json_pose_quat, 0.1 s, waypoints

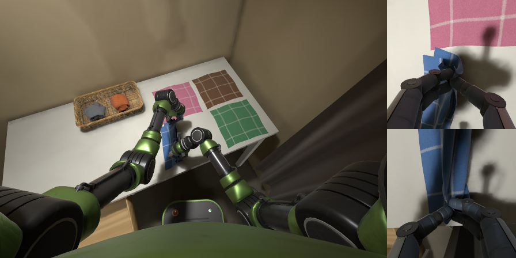R 395 68 858, -1 24 -97, 19 -95 -24, 0, tips 0 -6 142, 12 5 145, -12 5 145. L 606 87 865, -1 25 -97, 19 -95 -24, 0, tips 0 6 143, 12 -6 145, -12 -6 145. Base. Head -3 62. Camera 98 -3 1724, 47 -2 -88, -5 -100 0
{"right": {"position": [0.395, 0.068, 0.858], "rotation": [0.123, -0.988, -0.097, -0.005], "gripper": 0.000, "thumb": [0.000, -0.006, 0.142], "index": [0.012, 0.005, 0.145], "middle": [-0.012, 0.005, 0.145]}, "left": {"position": [0.606, 0.087, 0.865], "rotation": [0.124, -0.987, -0.098, -0.005], "gripper": 0.000, "thumb": [0.000, 0.006, 0.143], "index": [0.012, -0.006, 0.145], "middle": [-0.012, -0.006, 0.145]}, "base": [0.000, 0.000, 0.000], "head": [-0.052, 1.082]}

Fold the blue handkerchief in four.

{"right": {"position": [0.396, 0.065, 0.855], "rotation": [0.122, -0.988, -0.094, -0.007], "thumb": [0.000, 0.002, 0.138], "index": [0.012, -0.002, 0.142], "middle": [-0.012, -0.003, 0.142]}, "left": {"position": [0.607, 0.082, 0.862], "rotation": [0.129, -0.987, -0.092, -0.003], "thumb": [0.000, -0.003, 0.138], "index": [0.012, 0.002, 0.141], "middle": [-0.012, 0.002, 0.141]}}
